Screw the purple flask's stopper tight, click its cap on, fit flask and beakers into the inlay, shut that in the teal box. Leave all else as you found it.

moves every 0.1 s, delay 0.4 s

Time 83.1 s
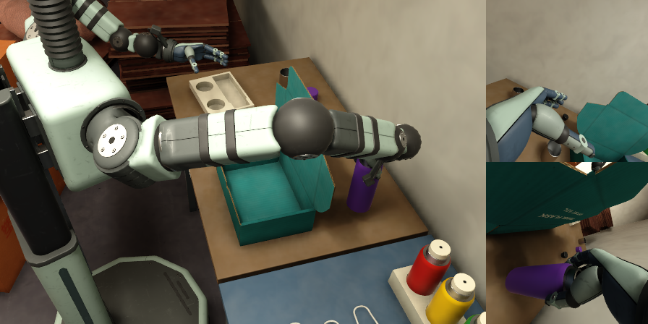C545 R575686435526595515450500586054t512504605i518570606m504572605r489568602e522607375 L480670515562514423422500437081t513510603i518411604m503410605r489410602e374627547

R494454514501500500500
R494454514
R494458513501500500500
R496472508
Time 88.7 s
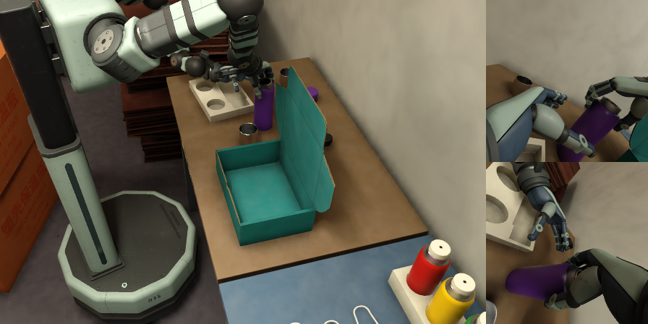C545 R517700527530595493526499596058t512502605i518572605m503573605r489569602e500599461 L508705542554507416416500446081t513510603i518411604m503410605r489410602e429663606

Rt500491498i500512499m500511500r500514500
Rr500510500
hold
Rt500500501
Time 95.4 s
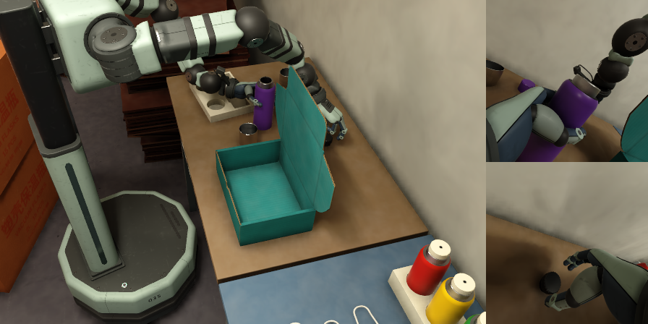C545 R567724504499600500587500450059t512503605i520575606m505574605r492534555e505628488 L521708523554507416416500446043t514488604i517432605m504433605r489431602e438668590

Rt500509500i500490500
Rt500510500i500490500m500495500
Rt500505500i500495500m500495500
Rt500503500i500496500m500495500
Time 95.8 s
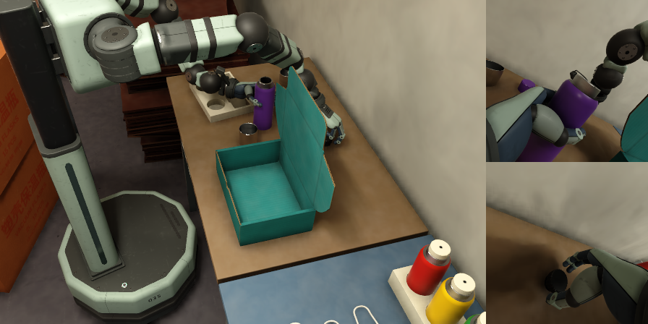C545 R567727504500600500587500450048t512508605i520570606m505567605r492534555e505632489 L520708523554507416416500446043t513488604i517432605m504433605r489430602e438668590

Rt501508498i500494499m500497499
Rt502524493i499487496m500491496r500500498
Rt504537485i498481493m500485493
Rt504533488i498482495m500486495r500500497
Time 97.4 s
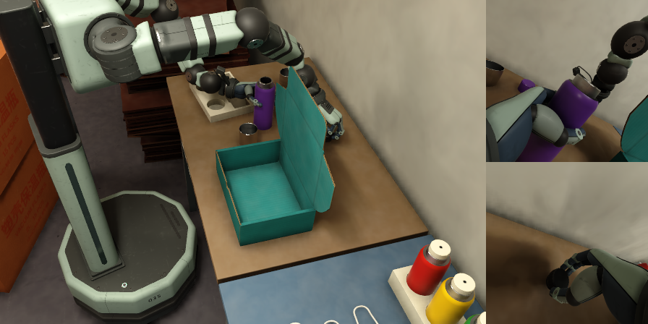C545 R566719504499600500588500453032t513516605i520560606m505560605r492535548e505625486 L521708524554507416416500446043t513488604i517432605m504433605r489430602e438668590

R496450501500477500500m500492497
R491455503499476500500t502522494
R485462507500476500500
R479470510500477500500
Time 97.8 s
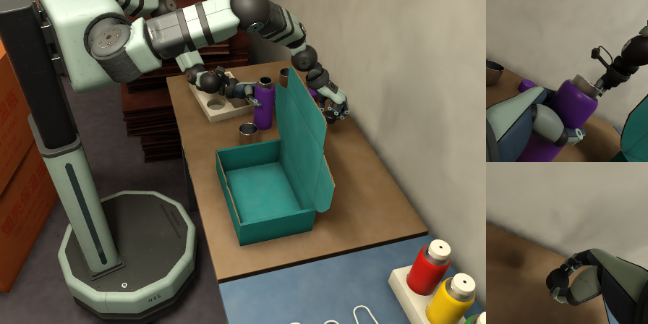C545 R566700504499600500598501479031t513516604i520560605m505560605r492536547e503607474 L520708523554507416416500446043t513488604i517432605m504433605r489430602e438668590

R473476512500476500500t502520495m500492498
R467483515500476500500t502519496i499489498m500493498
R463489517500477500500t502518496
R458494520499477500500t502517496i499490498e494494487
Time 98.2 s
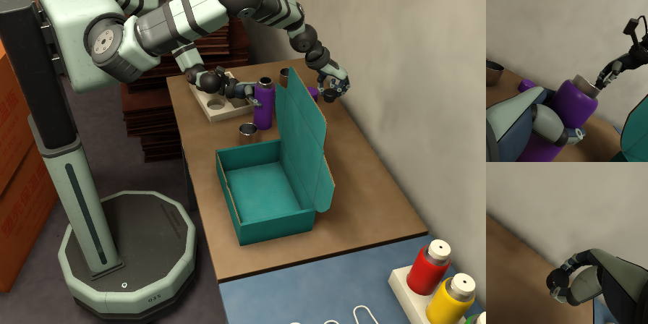C545 R561684507499600500599501513031t513517604i520560605m505560605r492536547e497595462 L520708523554507416416500446043t513488604i517432605m504433605r489430602e438668590

R454497522499476500500t501515497i498491498m500494499
R452499523500476500500t501513498i498492498m500495499
R452500522500477500500
R452500522500477500500t501512498m500496499
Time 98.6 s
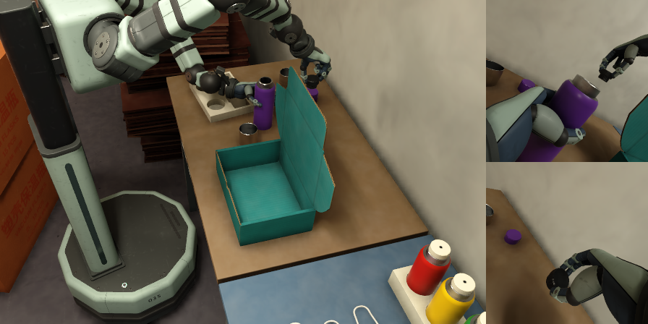C545 R546679514500600500589501546031t513517604i521560606m505560605r492536547e493589454 L520708523554507416416500446043t513488604i517432605m504433605r489430602e438668590

R455499522500474500500i499493499
R472500514500464501500
R489500505499453501500t502513497
R499500499500447500500
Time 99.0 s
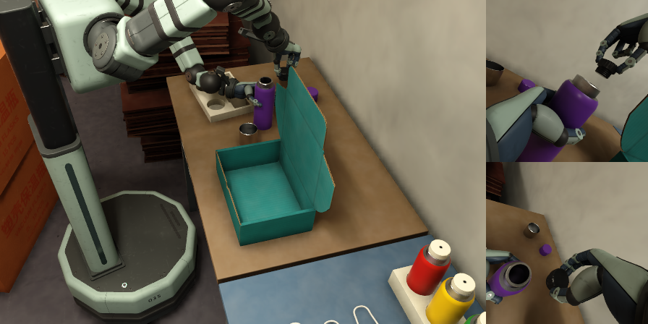C545 R526679523500600499567500574032t513516605i520560606m505560605r492536547e491587453 L520708523554507416416500446043t513488604i517432605m504433605r489430602e438668590

R501499499500444500500
R500500500500444500500t501513498i499491498m500495498
R498500501500444500500t501515497m500494498
R497500501499444500500t501516497i499490498
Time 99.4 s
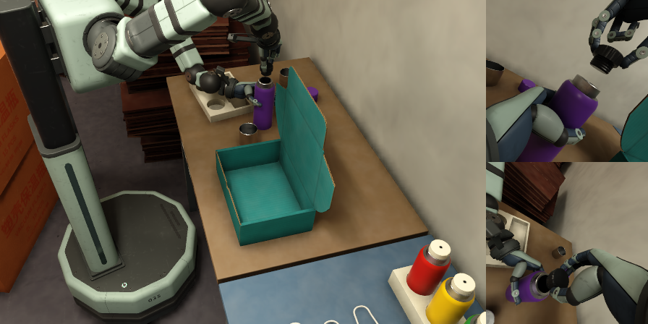C545 R519679527500600499511501599032t513516604i520561606m505560605r492536547e493591450 L521708523554507416416500446043t512488604i517432605m504433605r489430602e438668590

R497500500499445500500
R497499500500444500500
R497500500500445500500
R497500500499445500500
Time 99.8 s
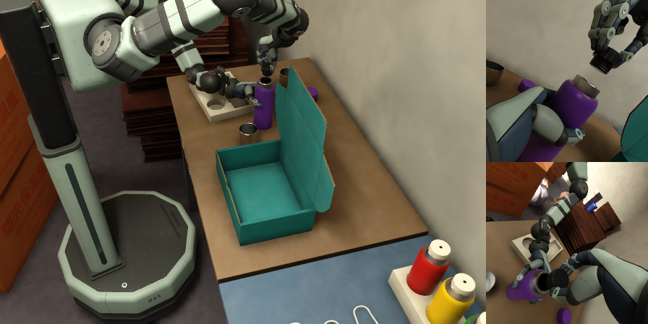C545 R520679527500600500436500577031t513516604i520560606m505560605r492536547e497594463 L521708524554507416416500446043t512488604i517433605m504433605r489430602e438668590

R497500500499445500500t501514497m500495498
R498499500500445500500i499492498
R498499500500449500500t501513498
R498499499499468499500t501514497m500495499 Lm499512496r502508499
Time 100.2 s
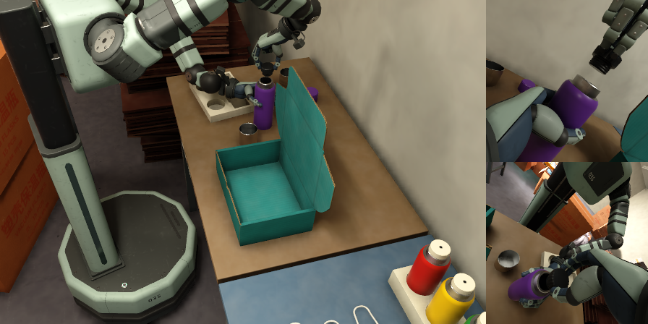C545 R520679527500600500400500507031t513516604i520560606m505560605r492536547e496597485 L521708524554507416416500446043t513488604i517433605m504433605r489430602e438668590

R498500499500487499500t501516497i498491498m500494499
R499500499500498500500t502518496i498490497m500494498
hold
R500500499500501500500t502516497i499490498
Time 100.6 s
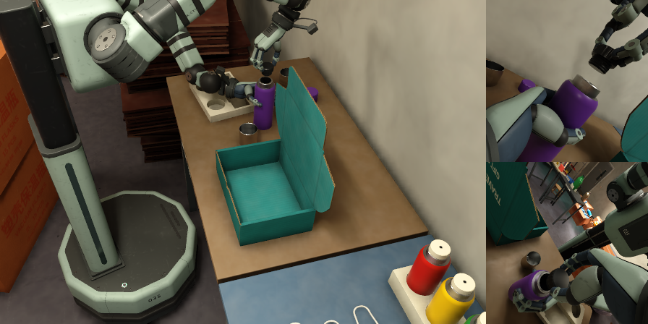C545 R519679527500600500418500443032t513516605i520560606m505560605r492536547e489599503 L520708524554507416416500446043t512488604i517433605m503433605r489430602e438668590

Rt502518496m500493498
Rt502521495i499488498m500492498
R498503498i498488497
R497509497t502519495i498489497m500493498
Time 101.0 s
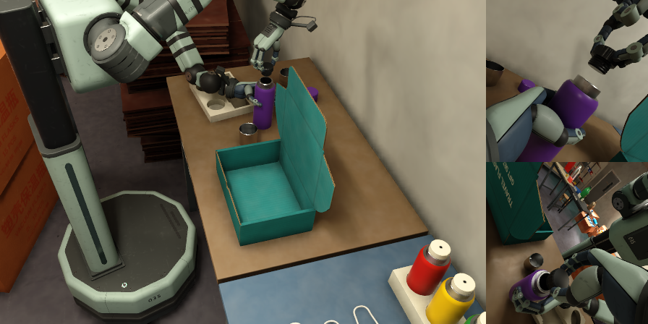C545 R520679527500600500419500441031t513516605i520560605m505560605r492536547e489599503 L520708524554507416416500446043t513488604i517433604m502433605r490431602e438668590

R496512497t502516496i498490497m500494498
R497510498t502515497i499491498
R498507498t502514497m500495498
R499506499t502517496i498490498m500494498
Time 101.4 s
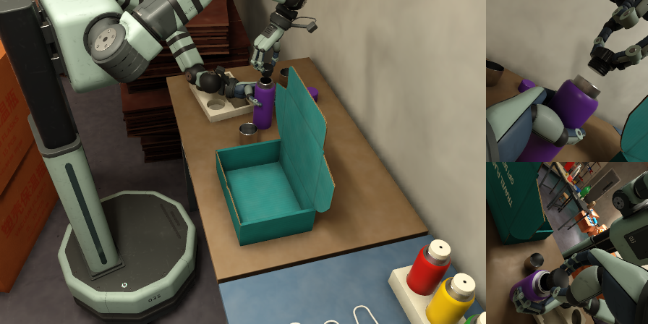C545 R519681527500600500419500441031t513517605i520560606m505560605r492536547e489599503 L520708524554507416416500446043t512488604i517433604m502433605r490431602e438668590

R499506499t503528491i498485495m499489496
R499506500t505540483i497478492m499482493r500500501
R499504500500512500500t505541481i497477491m499481492
R499502499500533500500t505542481i497476492r499500500 Li501522496m501512497r499507499
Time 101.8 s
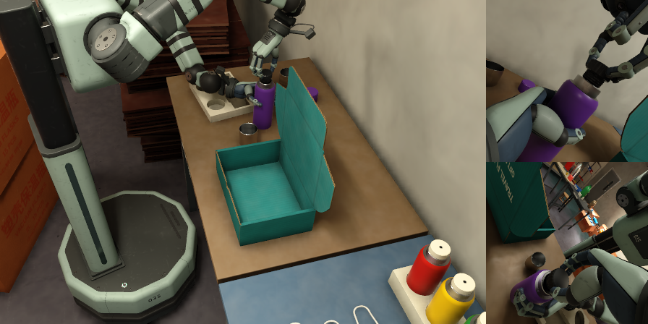C545 R519684526500600500419500442031t513516604i520560606m505560605r492536547e489601504 L520708524554507416416500446043t512488604i517433604m502433605r490431602e438668590

R500501498501548500500r500500499 L500500499
R501500497501553500500t506540482i496478492m500482493
R500500498500554500500t506535486i495481494m500485495
R500500500500555500500t506528491i496485496m501489497
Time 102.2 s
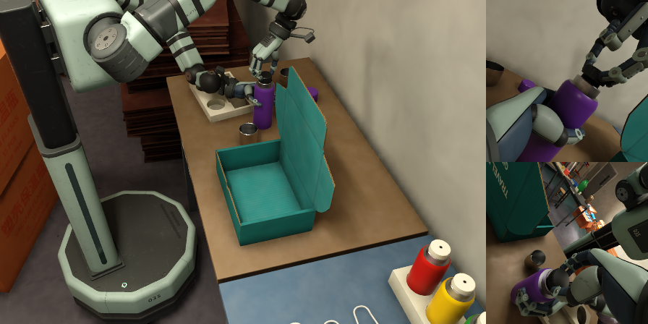C545 R518686527500600500409500460029t512517604i521559605m504559604r491536548e493602500 L520708524554507416416500446042t512488604i517433604m502433604r490431602e438668590

R500500500500555500500t506524493i498487496m501491497
R500500499501555500500t505521495i498488497m501492498e502492448
R500500499501555500500t503518496i498489498m500494499
R500499499500554500500t502517496i498490498
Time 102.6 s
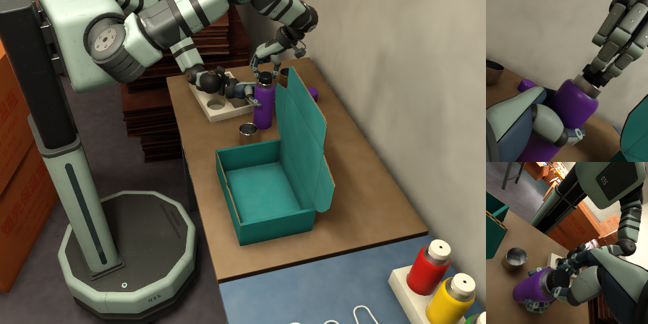C545 R519686526500600500406500535030t511517605i520559605m504559605r492536547e499599480 L520708523554507416416499446042t512488604i519433605m503433604r490431602e438668590

R499499499500554500500t503521495i498488497m500493498
R499499500500553499500t503529491i498484495m500489496
R499499500499554499500t504536486i498480493m500485494e492492486
R499499500499554500500t504537485i498479493m500484494
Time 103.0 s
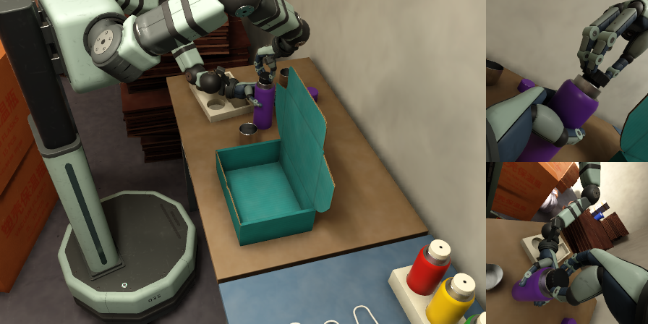C545 R519686526499600500459500591031t513516605i520560606m505560605r492536547e498595459 L520708523554507416416500446042t512488604i519433605m503433604r490431602e438668590

R499499500500552500500t505537484i497479493
R499499500500549499500t505537485 Lt504462488
R498499501500547500500t505534487i496481494m500486495e492485546
R498499502500547500500t504530490i497483495m500487496
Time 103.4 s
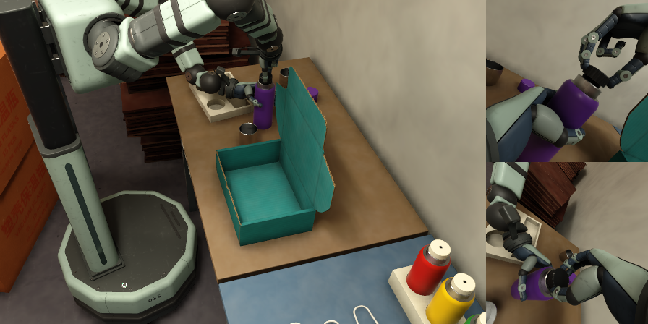C545 R519687526499600500535501594030t512517605i521559605m505559605r492536547e494591453 L520708523554507416416500446042t512488604i519433605m503433604r490431602e438668590

R498499501500547500500t504524493i498486496m500490497
R498499501500550500500t503520495i498487497m500492498
R498500501500553500500t503517496i498488497m500493498
R498500501500554500500t502516496i498489497
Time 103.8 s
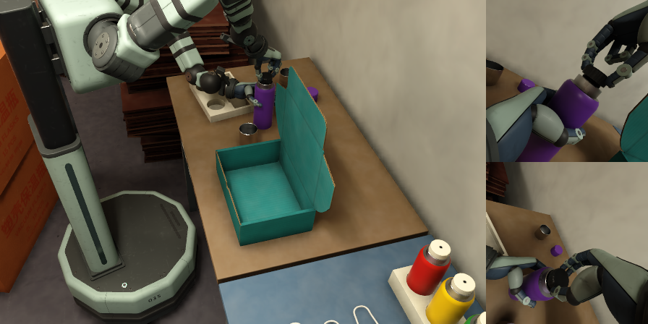C545 R519687526499600500587501549030t512517605i520560605m505560605r492536547e490585470 L521708523554507416416500446042t513488604i519433605m503433604r490431602e438668590

R498500500500552500500t502514497i498491498m501494498
R498500499500536500500t501505499i499496499m500498499
Rt500500501i501500500m500501500
Rt500499500i500501500
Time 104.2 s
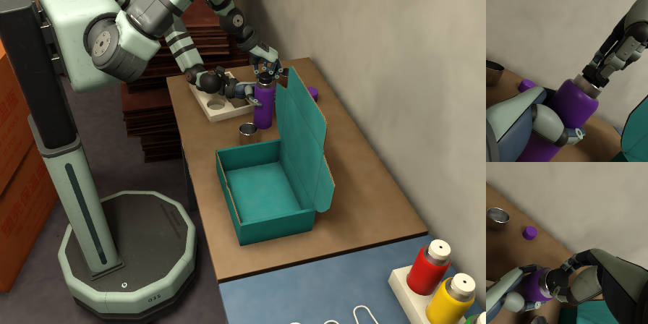C545 R519686526499600500597500478031t513517605i520560606m505560605r492536547e483585495 L520708524554507416416500446042t513488604i519433605m503433604r490431602e438668590

Rm500501500
Rt500499500i499501500
Rt500497500i500502500m500502500
Rt500494500i500506500m500506500r500499502
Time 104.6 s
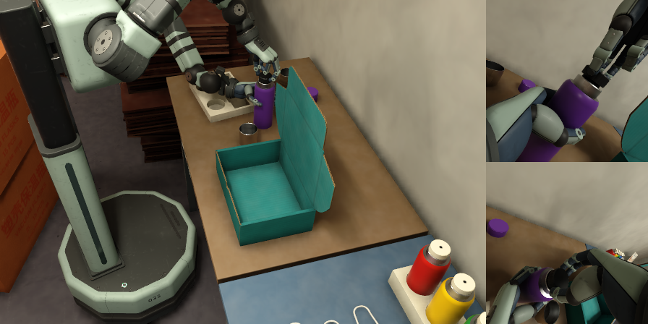C545 R519686526500600500586500448034t513515605i521562606m505562606r492536547e482588501 L520708524554507416416500446042t513488604i519433605m503433604r490431602e438669590

Rt500493499i500509499m500510499r500498505
Rr500498506
Rt500497500i500503500m500503500r500499505
Rt500499500r500500504
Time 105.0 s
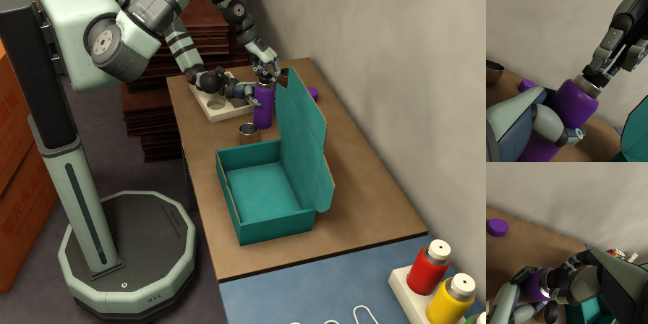C545 R519686526500600500586500449040t513513605i520565606m505564606r492536547e482588501 L520708524554507416416500446042t513488604i519433605m503433604r490431602e438668590

hold
hold
Rr500500501
hold
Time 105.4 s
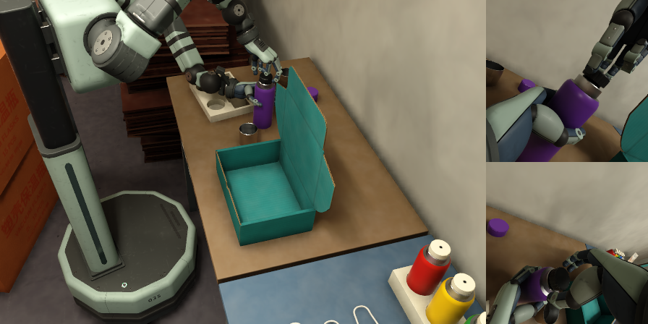C545 R519687526500600500586500449052t513507604i520571605m505571605r492534554e482588501 L520708523554507416416500446042t513488604i519433605m503433604r490431602e438668590

R499499500501498500500
R500499500500481500500e506496486
R500499499500460500500 Li498522496m501512497r500508499
R499499498500449500500
R499499498500447499500
R500499499500447499500e513494446
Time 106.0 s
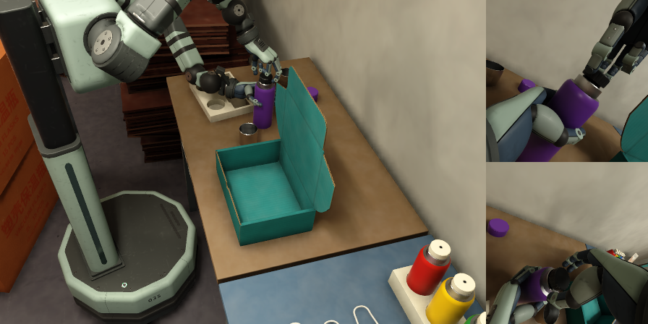C545 R519686526499600500588501452051t513508604i520571606m505571605r492534555e483587499 L520708524554507416416500446042t513488604i519433605m503433604r490431602e438668590

R500499500500448500500e505493453
R500499500500448500500e501494462
R500498500500448499500
R500498500500448499500
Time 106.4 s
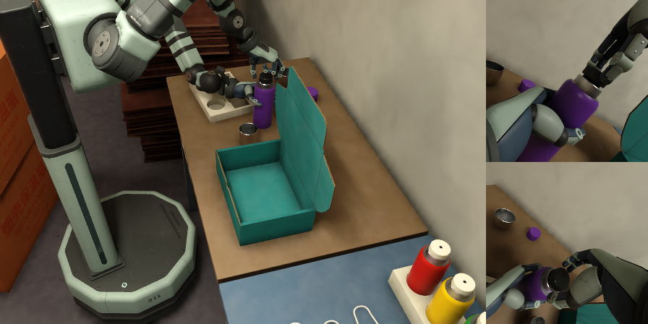C545 R519687526499600499598501522051t513508604i520571606m505571605r492534555e487583479 L520708523554507416416500446042t513488604i518433604m503433604r489431602e438668590

R500499499500446500500
R500500499500445500500
R499500500500445499500
R498500501499445499500
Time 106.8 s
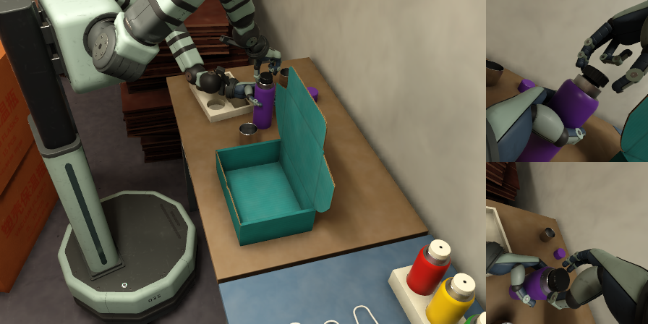C545 R519686526500600500557501582051t513508604i520571606m505571605r492534555e489584463 L520708524554507416416500446042t513488604i518433604m503433604r489431602e438668590

R498499501499446500500
R498499501499446500500
R497500500500446500500
R497500500500446500500
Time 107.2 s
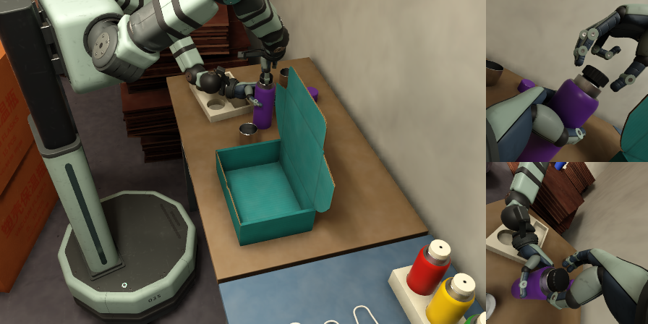C545 R519687526500600500482500598051t513508604i520571606m505571605r492534555e495590463 L521708523554507416416500446042t513488604i518433604m503434604r489432602e438668590

R497500500499446500500
R497500500499446500500
R497500500499446500500t500502500m501499500
R498500500500447500500t500505500i500497500m501496500
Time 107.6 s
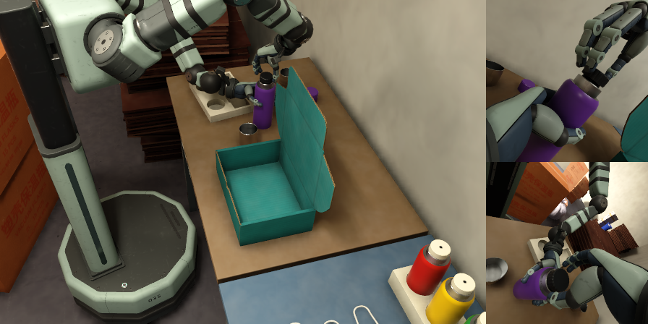C545 R519687526501600500417500556051t513508604i520571606m505571605r492534555e498598478 L521708523554507416416500446042t513488604i518433604m503434604r489432602e438668590

R498500500500447499500t500508500i500493500m500492500
R498499499499462500500t500510500i500490500m500490500
R498499500499483500500t500511500i500489500m500489500
Rt500498500i500494500m500495500
